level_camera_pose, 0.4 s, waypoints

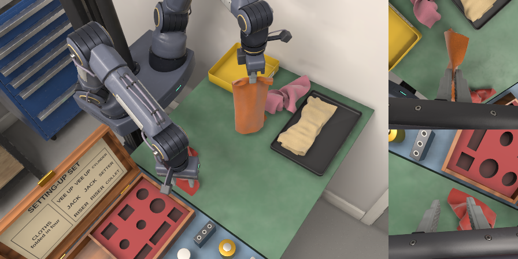R -129 919 432, 0 100 0, -99 0 15, 42. L 92 808 713, 0 100 0, 5 0 -100, 5. Camera 1091, -9 83 55, 99 10 0
R468730358500600500401500515042 L523702428500600500505500400005

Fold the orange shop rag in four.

L526698440500600500531500405000
